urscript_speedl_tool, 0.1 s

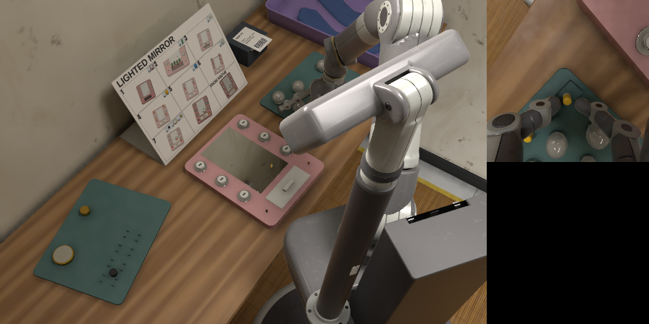R 235 1216 1031, -6 100 0, -100 -6 -3, 20, tips 0 -23 175, 30 122 159, 0 20 178, -30 125 157. Base. Camera 1270, 0 81 58, 100 0 0

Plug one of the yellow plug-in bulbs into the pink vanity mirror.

speedl(in_tool([-0.002, -0.010, 0.033, 0.00, 0.00, 0.00]), a=5)
rq_move(235)
set_thumb([0.000, 0.000, 0.000])
set_index([0.000, 0.000, 0.000])
set_middle([0.000, 0.000, 0.000])
set_ring([0.000, 0.000, 0.000])
set_base([0.000, 0.000, 0.00])
